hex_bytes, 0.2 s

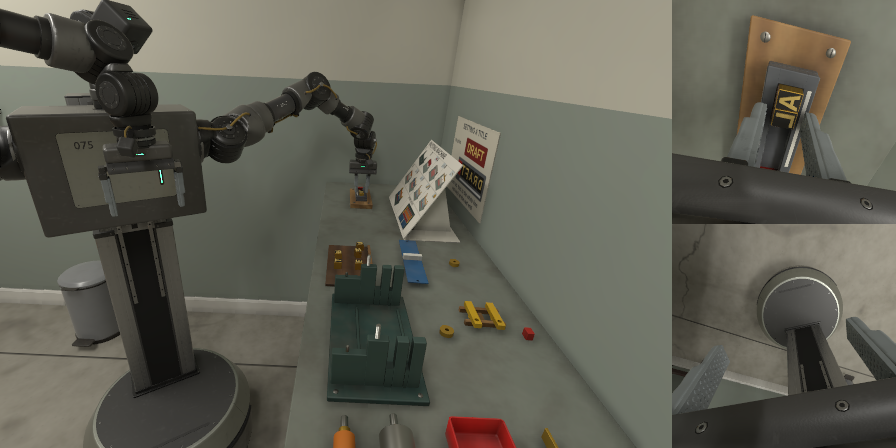R -366 264 656, 0 100 0, -85 0 -53, 110. L 126 458 1399, 0 100 0, -100 0 3, 33. Base. Camera 517, 2 41 91, 100 -4 0

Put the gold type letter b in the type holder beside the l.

80080080080080080000089F8016D3800800800B31800800800
